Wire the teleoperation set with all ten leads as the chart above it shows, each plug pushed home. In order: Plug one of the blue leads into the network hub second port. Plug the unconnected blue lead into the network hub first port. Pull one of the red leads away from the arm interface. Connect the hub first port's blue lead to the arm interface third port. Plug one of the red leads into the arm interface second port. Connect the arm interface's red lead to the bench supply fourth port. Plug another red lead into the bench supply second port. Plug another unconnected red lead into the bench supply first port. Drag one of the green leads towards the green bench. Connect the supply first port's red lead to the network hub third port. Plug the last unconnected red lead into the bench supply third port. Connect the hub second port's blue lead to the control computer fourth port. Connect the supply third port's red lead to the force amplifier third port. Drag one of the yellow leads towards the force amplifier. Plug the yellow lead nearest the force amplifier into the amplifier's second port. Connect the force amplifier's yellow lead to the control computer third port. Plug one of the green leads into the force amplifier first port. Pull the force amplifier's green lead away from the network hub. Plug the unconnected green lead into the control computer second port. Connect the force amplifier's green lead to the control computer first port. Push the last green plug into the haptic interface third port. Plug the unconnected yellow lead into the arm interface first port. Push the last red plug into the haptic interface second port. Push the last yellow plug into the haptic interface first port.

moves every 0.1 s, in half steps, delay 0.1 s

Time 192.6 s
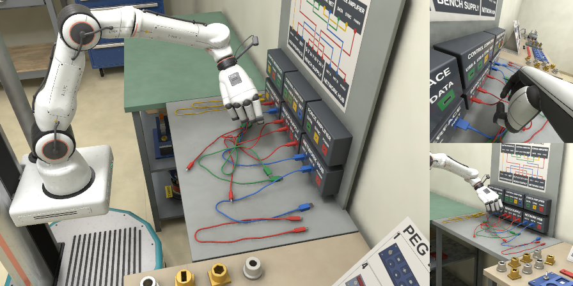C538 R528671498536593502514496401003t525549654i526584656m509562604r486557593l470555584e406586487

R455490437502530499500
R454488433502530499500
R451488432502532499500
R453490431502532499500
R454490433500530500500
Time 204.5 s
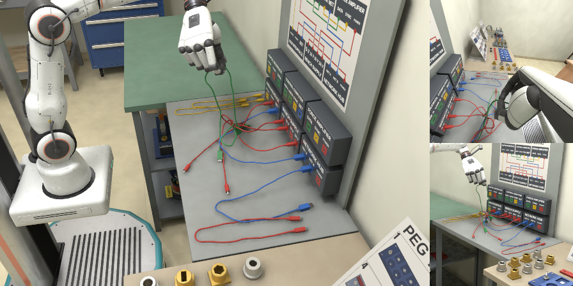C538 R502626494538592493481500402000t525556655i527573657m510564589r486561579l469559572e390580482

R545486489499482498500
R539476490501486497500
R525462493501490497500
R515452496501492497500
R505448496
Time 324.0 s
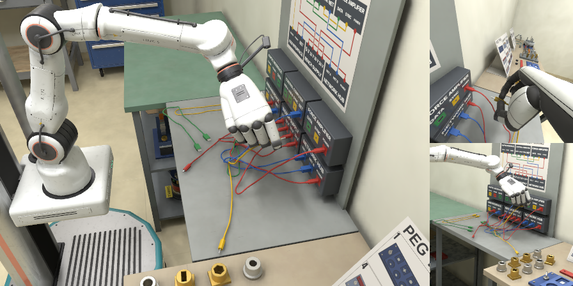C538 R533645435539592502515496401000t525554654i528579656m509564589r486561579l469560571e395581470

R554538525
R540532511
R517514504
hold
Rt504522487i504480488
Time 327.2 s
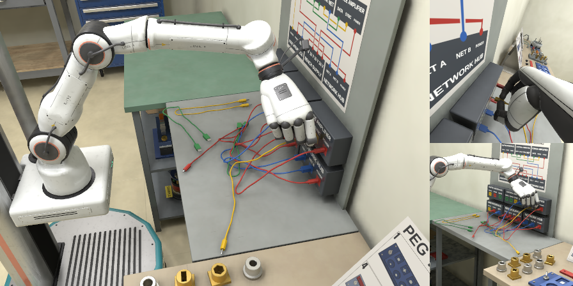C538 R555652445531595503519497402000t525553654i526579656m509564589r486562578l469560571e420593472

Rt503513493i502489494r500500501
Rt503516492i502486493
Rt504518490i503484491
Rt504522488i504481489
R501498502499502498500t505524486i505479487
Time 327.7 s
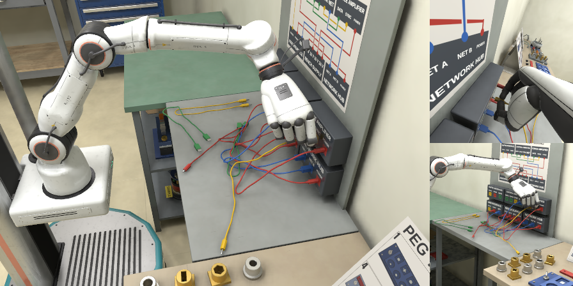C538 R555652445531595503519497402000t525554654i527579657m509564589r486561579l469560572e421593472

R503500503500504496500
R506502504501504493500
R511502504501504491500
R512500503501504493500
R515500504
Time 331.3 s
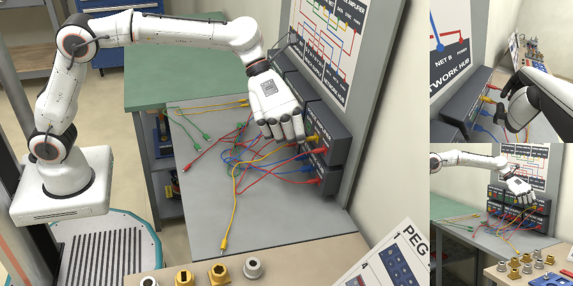C538 R549648444537593502515497401004t524548655i525586657m509561605r486557594l470556584e412588472

R465490489
R439484479500502500500
R450484480499510498500
R479498492500518500500
R487510490501528502500
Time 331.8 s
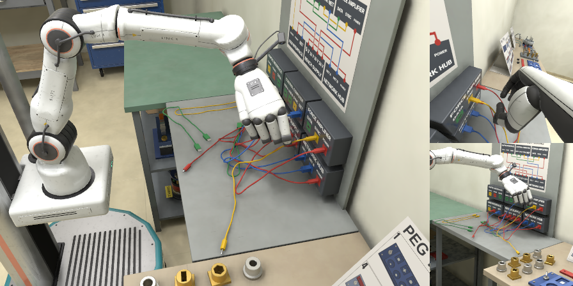C538 R540645440538593500510496401004t524548655i525586657m509561605r486557594l470556584e404584471

R481512482500534500500
R475516478500534500500
R473516477500534500500
R472516475500534500500
R474518474500534500500
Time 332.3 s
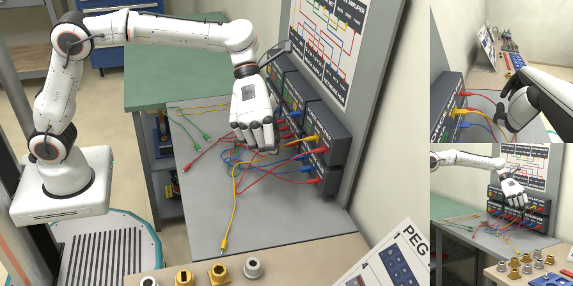C538 R534649434537592489479497402004t524548655i525586657m509561605r486557594l470556584e409586472

R474518474500536500500
R474518474500536500500
R472518475500536500500
R472518475501534502500
R474516474501534502500
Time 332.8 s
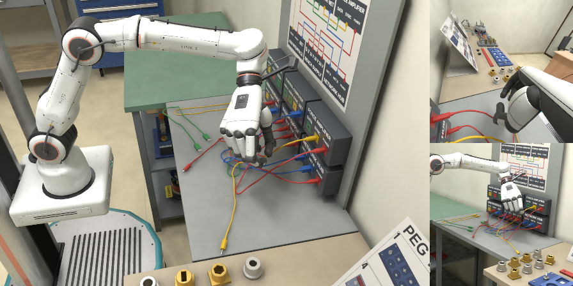C538 R527654427532592478448498414004t524548655i525586657m509561605r486557594l470556584e415590471

R474518474500536500500
R474518474500536500500
R474518474500534500500
R474518474500534500500
R474518474500534500500
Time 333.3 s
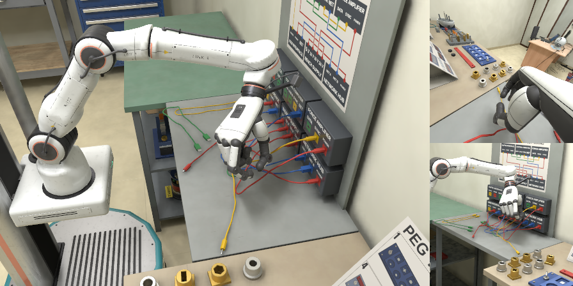C538 R519659419524592469424499436004t524548655i525586657m509561605r486557594l470556584e423594469

R474518474500534500500
R474516474500534500500
R474516474500536500500
R476518474500534500500
R476518474500534500500
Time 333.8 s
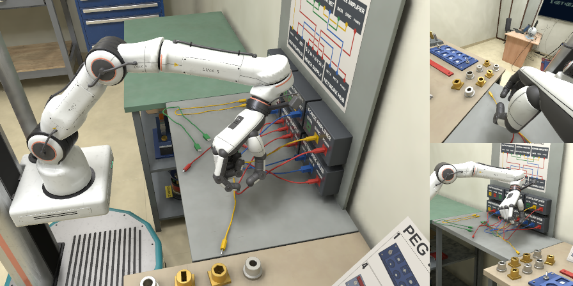C538 R512664412514592463407500464004t524548655i525586657m509561605r486557594l470556584e430600464

R473518472500534500500
R473518472502534499500
R474516474502534499500
R479514481500528500500
R485516485500522500500
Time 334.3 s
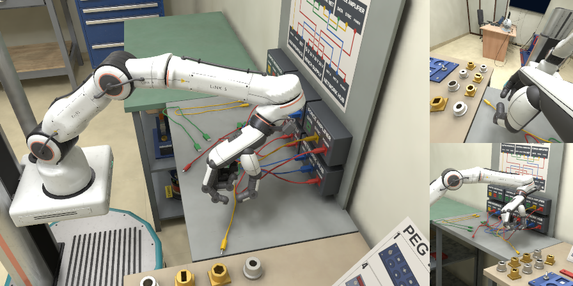C538 R505669404502592461400500496004t524548655i525586657m509561605r486557594l470556584e435607457

R486516488500520500500
R486518488500518500500
R490542491500510500500
R491564493
R495546498
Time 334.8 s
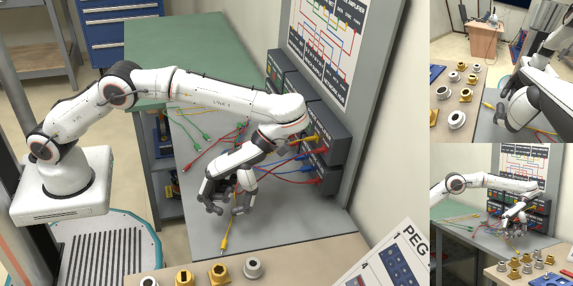C538 R502678401496592461401500511004t524548655i525586657m509561605r486557594l470556584e438611453

R498514501
hold
hold
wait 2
R498496501
hold
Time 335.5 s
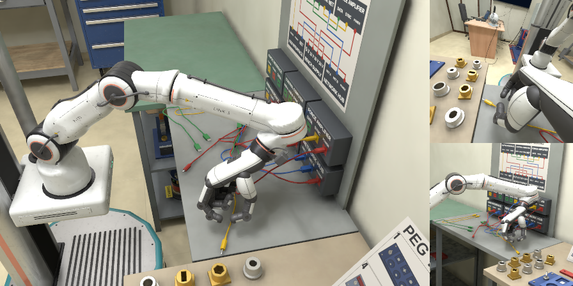C538 R502682401496592461401500510004t524548655i525586657m509561605r486557594l470556584e438612453

hold
hold
R492512482
R489526464
R489532459
R492530471
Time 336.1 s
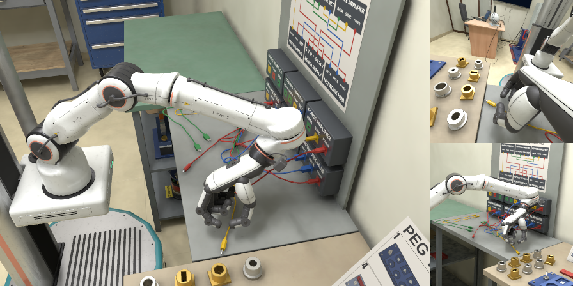C538 R501683398496592461401500510004t524548655i525586657m509561605r486557594l470556584e438612451

R494530485
R496530495
R498526501
R498518501
R499508503
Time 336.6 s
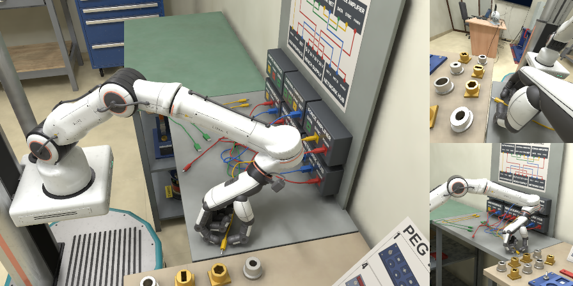C538 R500693393496592461401500511004t524548655i525586657m509561605r486557594l470556584e439615449

hold
Rt499499501
R498504501
Rt499502501i500498501
Rt499504501i500496501
hold
Rt499503500i500495500
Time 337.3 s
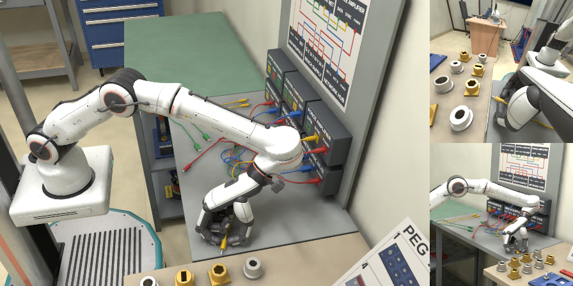C538 R500694393497592461401501510000t525551654i526583656m509561605r486557594l470556584e439615449

Rt499500499i500498499
Rt500505497i501494497m500500497r500501497l500500498
Rt501510495i502490494m500499495r500500496l501500496
Rt501512495i502489494r500500496l501501496
Rm500500495r500500496l501501496
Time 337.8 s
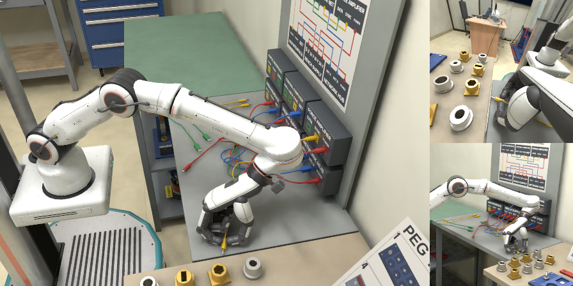C538 R500694393497592461401501510000t525552653i526579655m509561602r486557590l470556581e439615449

Rm500500495r500500496l501501496
Rt501511496r500501496
Rm500500496r500501496l500501497
Rm500500496r500501496l500501497
hold
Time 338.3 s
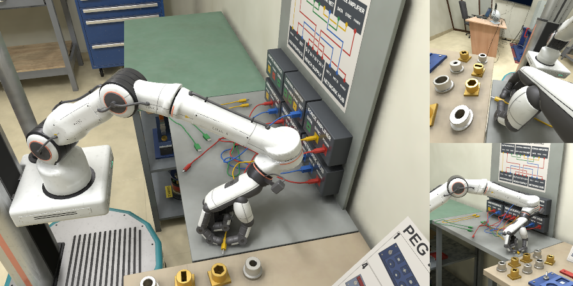C538 R500694393497592461401501510000t525553653i526579655m510561595r486558584l470557576e439615449

Ri502489495m500501496r499501497l500501497
hold
hold
R498488501t502518491i503484491m500502499r500502499
R498474501t503522489i504480488
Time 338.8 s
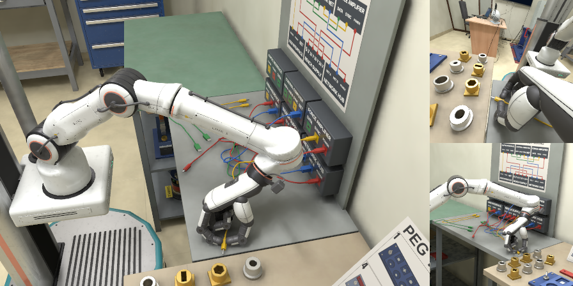C538 R500694393496592461401500510000t525553653i526579655m510562590r486559581l469559573e439615449

R496464500i504481489m500502499r500502499l500501499
R496462500500498500500t503517492i503484492m500501498r499502498
R496456500501486502500t502512494i502488494m500501497r499501497l500501498
R494448501499474503500t502510496i502490496r499501498
R492438501499468503500t502511495i502489495m499500500l501500500
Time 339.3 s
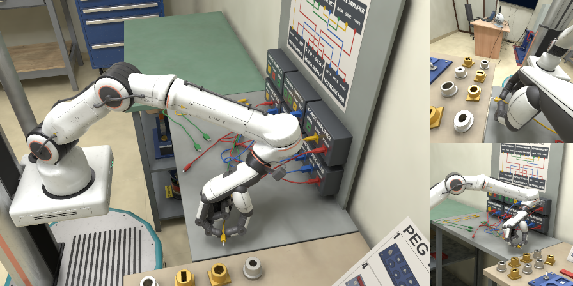C538 R499684393499592462400500503000t524554654i526579656m510565587r485561578l469560571e437611450

R491430499499466503500t502514493i502487493r500500501
R493428499499468503500t503516491i503485491m500499502
R494430501499468503500t503519490i504483490
R491428499497468503500t503521488i504481488
R491428499497468503500t504523487i505479486l500500501
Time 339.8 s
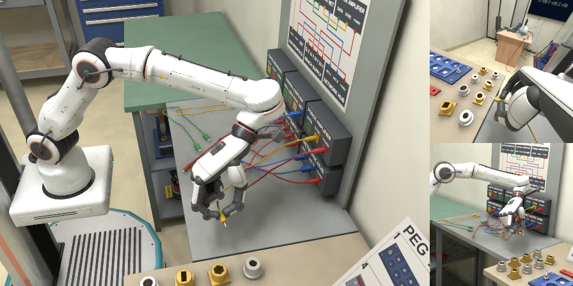C538 R498665392509592463404498471000t524553654i526579656m509564589r486561579l469560571e425598456

R492426501499468503500
R494428507499468503500
R500440520498468501500
R507456536498468501500
R515476555498468501500
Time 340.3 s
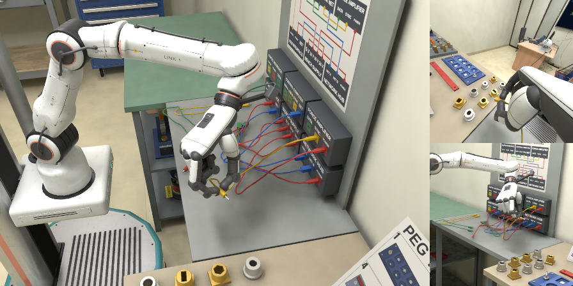C538 R498647395519592466419496442000t525554654i526579656m509564589r486561579l468560572e411588462

R520490567498468501500
R525496578496468502500
R529496588498466501500
R531498591497466499500
R528498590499468498500
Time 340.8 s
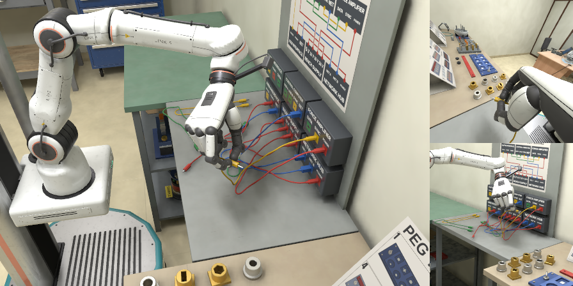C538 R506645416528592471441493420000t525554654i526579656m509564589r486561579l468560572e401583469

R529498592500466500500
R530496590500466500500
R530498590500466500500
R530498590500466500500
R530498590500466500500
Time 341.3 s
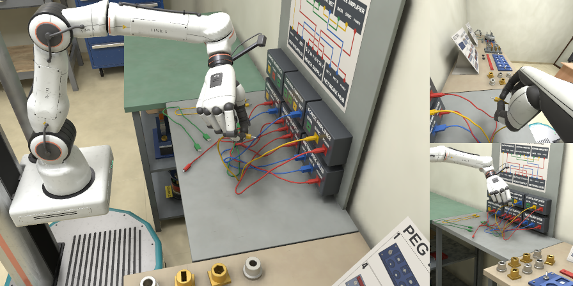C538 R514645442535591479469490405000t525554654i526579656m509564589r486561579l468560572e396581474

R530498590500466500500
R529498588500466500500
R530498585500466500500
R528498575500464500500
R527500567500464500500
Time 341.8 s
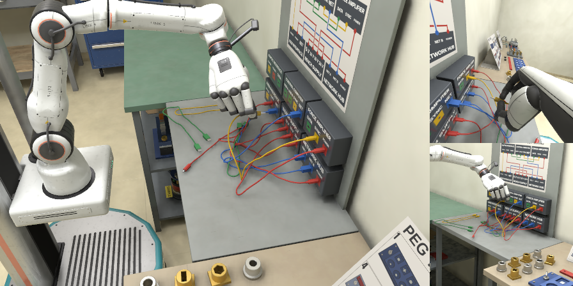C538 R523645467539592489501488401000t525554654i526579656m509564589r486561579l468560572e395581478

R533510556500476500500
R541520545
R550534531
R549536514
R530524504
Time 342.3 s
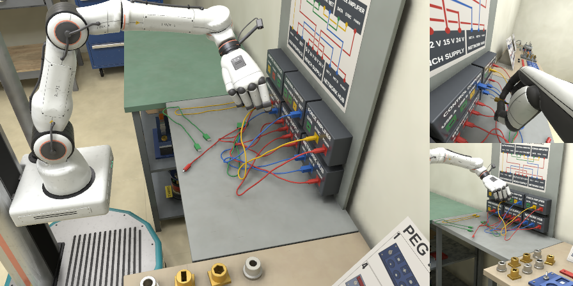C538 R534651481539592494515487402000t525554654i526579656m509564589r486561579l468560572e401584482

R508504499503498497500
hold
Rt504521488i504481488
Rt504517491i503485491m500501499r500501499l501500499
R499500498t503513493i502488493m500501498r500501498
